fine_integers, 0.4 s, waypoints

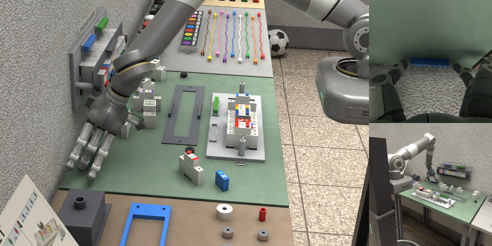R 774 165 33, 44 1 -90, -3 100 0, 114, tips 0 -70 176, 30 122 159, 0 68 178, -30 124 157. Camera 417 1530 837, 7 -89 -45, -100 -9 4
77441,16471,3325,-393,26882,42,11397,0,-6963,17628,3034,12232,15917,0,6763,17787,-3034,12423,15709

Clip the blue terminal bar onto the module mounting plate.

77750,16485,2855,-370,26860,-22,9249,0,-6243,17646,3034,12385,15813,0,5546,17833,-3034,12428,15701
